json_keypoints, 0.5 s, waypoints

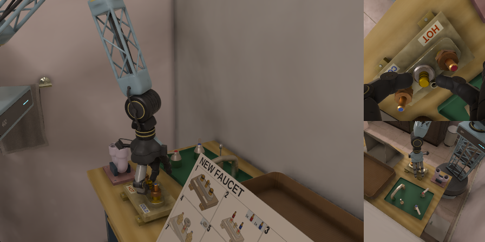R 600 -113 872, 2 5 -100, 42 91 5, 37, tips 0 -31 158, 30 110 169, 0 29 161, -30 100 174. Camera 597 -1047 1453, 11 93 -36, 99 -12 -1
{"arm": {"points": [597.6, -118.3, 991.9, 588.6, -138.6, 870.6, 612.3, -87.0, 873.5], "thumb": [0.0, -31.1, 157.7], "index": [30.3, 110.0, 168.9], "middle": [0.0, 29.0, 160.7], "ring": [-30.3, 100.3, 173.8]}}

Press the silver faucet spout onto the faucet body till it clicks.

{"arm": {"points": [651.8, -96.1, 1070.1, 642.0, -119.3, 949.1, 664.9, -64.4, 951.4], "thumb": [0.0, -32.0, 157.8], "index": [30.3, 124.0, 157.6], "middle": [0.0, 30.7, 160.6], "ring": [-30.3, 123.6, 157.9]}}
